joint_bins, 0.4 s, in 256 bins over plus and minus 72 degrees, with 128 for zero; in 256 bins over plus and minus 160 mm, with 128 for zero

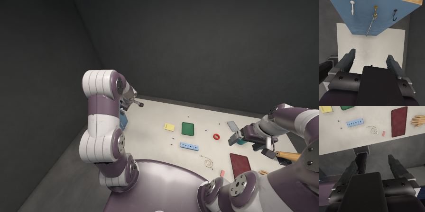R joints 28 -1 -2 129 0 53 -28, 293 -311 556, 0 0 -100, 0 -100 0, 94. L joints 15 12 27 104 -49 27 111, 441 374 454, 19 41 -89, 98 -13 14, 94. Torso joints 951. Base. Camera 17 19 1044, 64 16 -75, 24 -97 0

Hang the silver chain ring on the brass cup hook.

done
